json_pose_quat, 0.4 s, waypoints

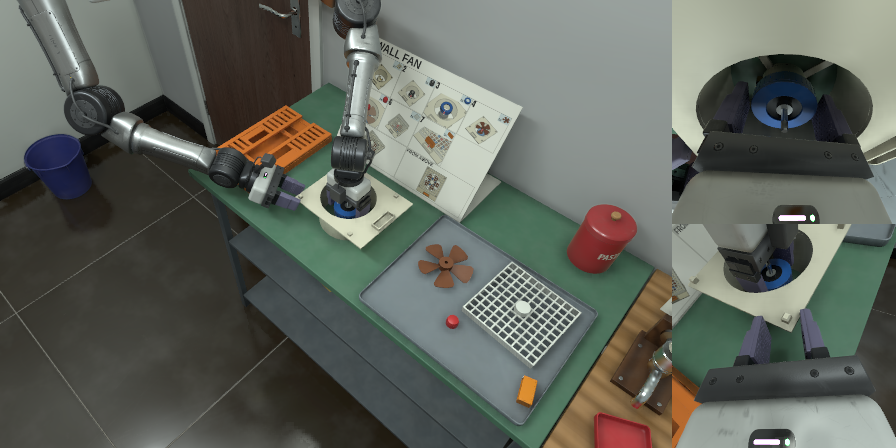R 525 158 74, 53 76 -38, 82 -57 0, 38. L 582 271 45, 0 0 -100, 91 41 0, 78. Base. Camera 1303 -81 958, -58 26 -77, 40 92 0
{"right": {"position": [0.525, 0.158, 0.074], "rotation": [0.259, -0.735, -0.385, -0.495], "gripper": 0.038}, "left": {"position": [0.582, 0.271, 0.045], "rotation": [0.001, 0.542, 0.840, 0.001], "gripper": 0.078}, "base": [0.000, 0.000, 0.000]}

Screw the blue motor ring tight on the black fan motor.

{"right": {"rotation": [0.258, -0.735, -0.381, -0.498]}, "left": {"position": [0.581, 0.271, 0.044], "rotation": [0.001, 0.140, 0.990, 0.001]}}
